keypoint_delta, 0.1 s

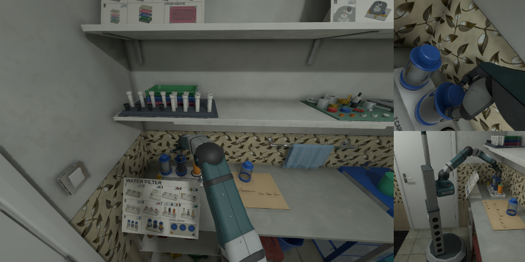R -123 645 736, 0 100 0, -34 0 94, 33, tips 14 13 125, 15 79 125, 7 45 70. Base. Camera 847, 0 50 86, 100 0 0

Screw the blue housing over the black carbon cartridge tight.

R500500500499500505503500496t484503500i516497500m500500500 B500500500
